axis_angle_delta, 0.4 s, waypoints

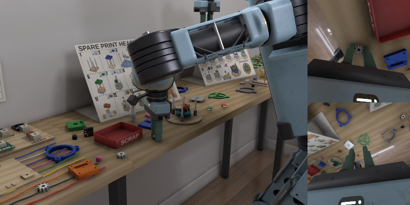R 401 -364 298, 1 0 -100, -57 -82 -1, 23. L 387 214 12, 1 1 -100, 68 -73 0, 25. Base. Camera -1 1096 429, 39 -87 -30, -91 -41 0

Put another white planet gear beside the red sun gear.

right position: 0.0 0.0 0.0
left position: -0.5 -3.6 5.5; rotation: -0.94 -0.34 0.11 0.1; gripper: 0.0
base: 0.0 0.0 0.0
